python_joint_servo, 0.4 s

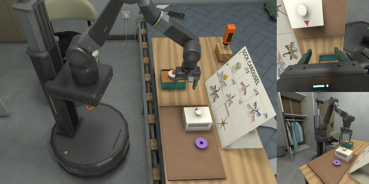R joints -9 43 81 0 56 -100, 592 18 463, 0 0 -100, -95 -32 0, 78. Torso joints 431. Base. Camera 625 -898 1448, -19 63 -76, 96 29 0
arm.servo_j([-0.157, 0.749, 1.414, 0.000, 0.977, -1.737])
arm.gripper.move(0.078)
torso.move(0.431)
base.move(0.000, 0.000, 0.000)

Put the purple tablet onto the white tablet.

arm.servo_j([0.002, 0.848, 1.221, -0.004, 1.069, -1.893])
